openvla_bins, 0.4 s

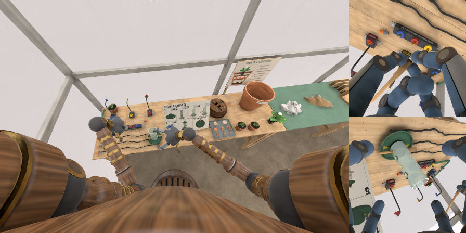R -87 158 909, -61 18 77, -70 -58 -42, 151, tips 0 -85 179, 85 0 179, 0 85 179, -85 0 179. L -395 81 899, 5 14 99, -19 97 -13, 0, tips 0 22 179, 14 -1 182, 0 26 114, -12 1 181. Base. Camera 1061, 0 -52 -85

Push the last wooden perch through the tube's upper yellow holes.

111 120 145 128 126 129 196 128 128 128 128 128 128 128 128 128 128 128 128 123 154 131 114 145 214 0 128 128 128 128 128 128 128 128 128 128 128 128 128 128 128
